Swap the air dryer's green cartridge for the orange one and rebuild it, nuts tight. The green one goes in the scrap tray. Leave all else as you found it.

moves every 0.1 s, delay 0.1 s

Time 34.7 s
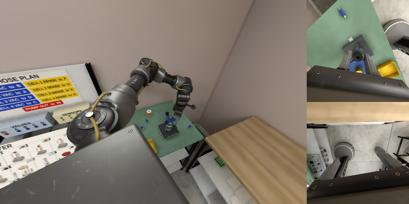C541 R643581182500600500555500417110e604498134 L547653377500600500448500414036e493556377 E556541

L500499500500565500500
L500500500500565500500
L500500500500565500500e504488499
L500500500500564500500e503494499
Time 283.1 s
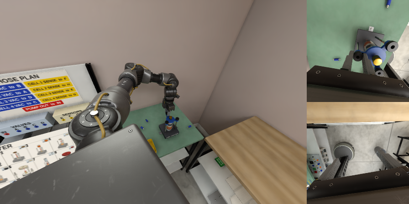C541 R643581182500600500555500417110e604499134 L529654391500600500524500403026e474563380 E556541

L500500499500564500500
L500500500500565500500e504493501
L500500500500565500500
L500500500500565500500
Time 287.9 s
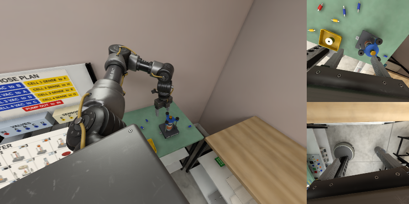C541 R643581182500600500555500417110e604498134 L517631372500600500584500554080e460541379 E556541

hold
hold
hold
hold
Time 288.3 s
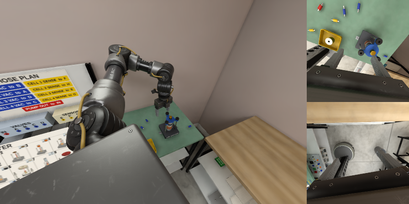C541 R643581182500600500555500417110e604498134 L517631372500600500584500554080e460541379 E556541

hold
hold
hold
hold
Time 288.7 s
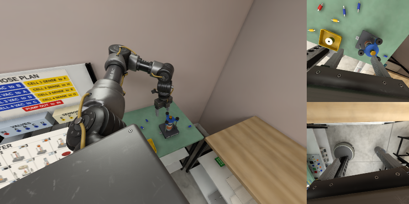C541 R643581182500600500555500417110e604498134 L517631372500600500584500554080e460541379 E556541

done
